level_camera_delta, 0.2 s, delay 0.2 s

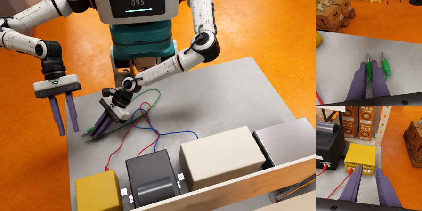R -303 642 345, 22 57 -79, -96 0 -27, 32. L -283 833 424, -62 60 -50, -63 0 78, 12. Base. Camera 1650, -3 83 56, 100 3 0

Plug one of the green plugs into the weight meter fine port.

R500500500500500500500 L513473501500497500488 B500500500
